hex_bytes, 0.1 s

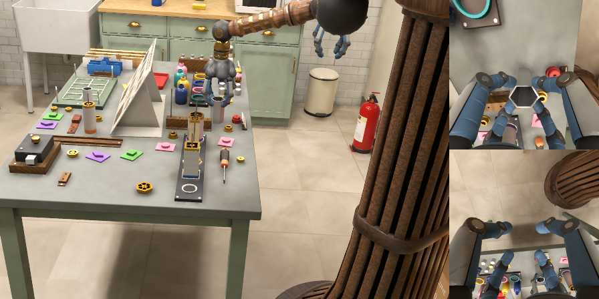R 449 565 1903, 0 100 0, -78 0 -62, 69, tips 0 -45 179, 44 0 179, 0 44 179, -44 0 179. L 24 779 1848, 0 100 0, 78 0 63, 47, tips 0 33 178, 33 0 178, 0 -33 178, -33 0 178. Base. Camera 872, 3 48 88, 100 -6 0

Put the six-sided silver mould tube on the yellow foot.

800800800800800800A5A8008008008008008008008008008008008008027FD7F2800800800D7C800800800800800800800800800800800800800800800
